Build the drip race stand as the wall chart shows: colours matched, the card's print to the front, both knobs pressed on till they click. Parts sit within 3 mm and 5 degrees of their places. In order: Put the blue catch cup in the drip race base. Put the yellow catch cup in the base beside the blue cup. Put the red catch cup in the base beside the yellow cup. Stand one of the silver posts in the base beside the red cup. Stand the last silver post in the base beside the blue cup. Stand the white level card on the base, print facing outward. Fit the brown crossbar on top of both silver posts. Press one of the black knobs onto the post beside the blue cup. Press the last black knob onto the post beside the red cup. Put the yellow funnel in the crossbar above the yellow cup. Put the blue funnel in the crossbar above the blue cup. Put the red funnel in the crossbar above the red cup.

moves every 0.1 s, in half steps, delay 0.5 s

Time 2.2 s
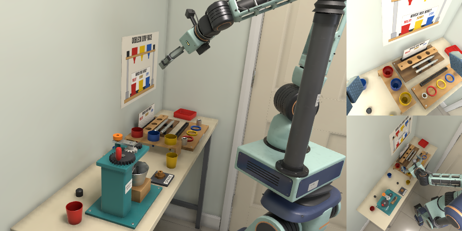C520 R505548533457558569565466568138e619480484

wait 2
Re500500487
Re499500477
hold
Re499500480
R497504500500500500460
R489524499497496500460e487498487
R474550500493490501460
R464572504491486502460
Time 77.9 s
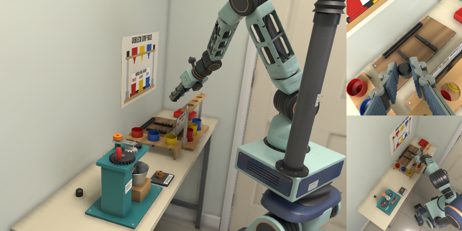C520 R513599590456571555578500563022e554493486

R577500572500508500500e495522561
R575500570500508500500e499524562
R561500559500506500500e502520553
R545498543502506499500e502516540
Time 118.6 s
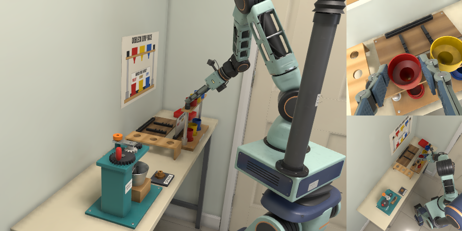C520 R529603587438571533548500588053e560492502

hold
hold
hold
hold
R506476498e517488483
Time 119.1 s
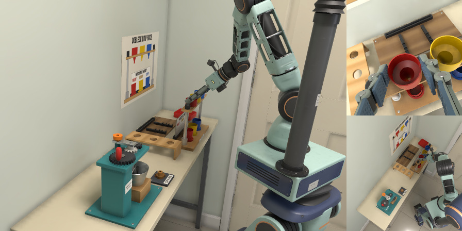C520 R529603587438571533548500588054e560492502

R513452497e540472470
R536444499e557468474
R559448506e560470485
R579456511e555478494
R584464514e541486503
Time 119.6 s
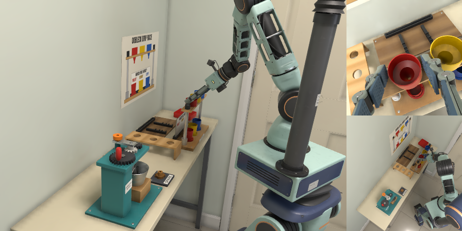C520 R530601587438571533548500588061e561491501

R571474511e528492506
R556482508
R529492504
hold
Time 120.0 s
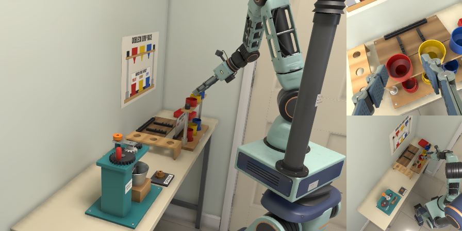C520 R542589588438571534548500588061e574484497

hold
hold
hold
hold
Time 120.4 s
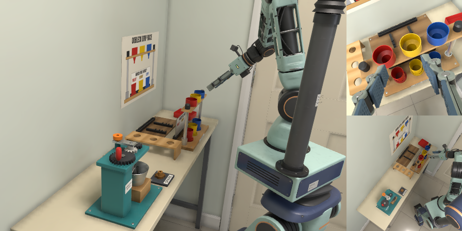C520 R554585590438571534548500588061e579483498

hold
hold
hold
hold
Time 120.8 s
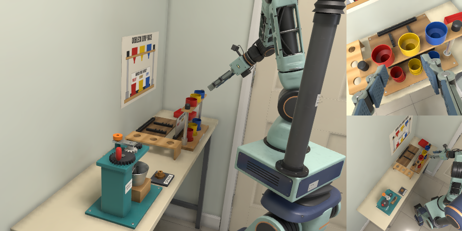C520 R554585590438571533548500588061e579483498

hold
hold
hold
hold
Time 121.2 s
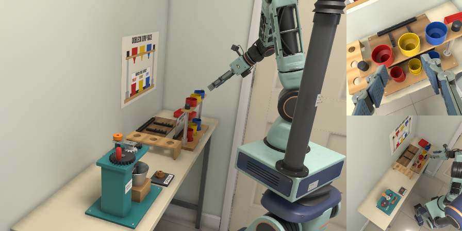C520 R554585590438571534548500588061e579483498

hold
hold
hold
hold
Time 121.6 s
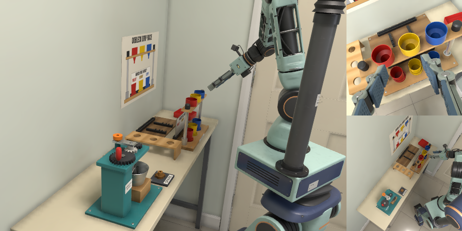C520 R554585590438571534548500588061e579483498

done
